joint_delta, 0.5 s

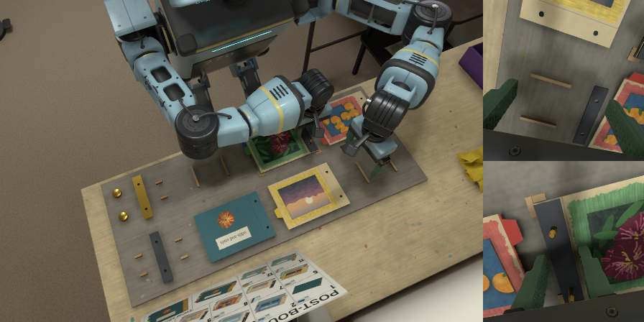R joints 123 -3 -94 95 -89 86 100, 389 103 31, -1 -1 -100, -2 -100 1, 36. L joints 127 36 -87 94 -86 95 -27, 550 179 101, 0 1 -100, -100 -8 0, 102. Torso joints 327. Base. Camera 847 -250 954, -43 14 -89, 39 92 -4

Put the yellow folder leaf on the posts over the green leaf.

R536625543578539540451500 L487416498452488490512505
